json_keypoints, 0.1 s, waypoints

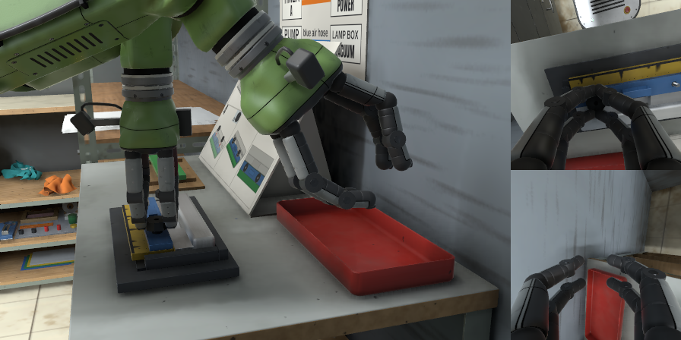R 593 -391 1022, 64 -24 -73, -76 -4 -65, 30, tips 18 -23 147, 18 23 147, -18 23 147, -18 -23 147. L 424 -168 930, 0 0 -100, 26 97 0, 0, tips 20 3 146, 18 -4 146, -18 -5 146, -18 4 146. Base. Camera 330 -816 1155, 32 91 -25, 94 -33 -2
{"right": {"points": [516.6, -362.1, 1109.4, 612.3, -390.5, 1038.1, 574.0, -392.5, 1005.4], "thumb": [18.4, -23.3, 146.5], "index": [18.4, 23.1, 146.6], "middle": [-18.4, 23.1, 146.6], "ring": [-18.4, -23.1, 146.6]}, "left": {"points": [424.4, -168.3, 1050.3, 427.0, -158.3, 930.4, 421.9, -177.7, 930.3], "thumb": [20.1, 3.4, 145.7], "index": [18.4, -4.1, 146.4], "middle": [-18.4, -5.3, 145.9], "ring": [-18.4, 4.5, 145.5]}, "base": [0.0, 0.0, 0.000]}

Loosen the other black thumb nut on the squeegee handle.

{"right": {"points": [516.4, -361.6, 1109.1, 612.3, -390.2, 1038.3, 574.1, -392.2, 1005.3], "index": [18.4, 22.9, 146.7], "middle": [-18.4, 22.9, 146.7], "ring": [-18.4, -22.8, 146.7]}, "left": {"points": [425.1, -168.4, 1050.3, 420.7, -158.6, 930.3, 428.9, -177.5, 930.3], "thumb": [18.5, -12.3, 137.2], "index": [18.4, 20.8, 131.5], "middle": [-18.4, 18.0, 132.2], "ring": [-18.4, -18.1, 132.3]}, "base": [-0.6, 0.3, 0.000]}
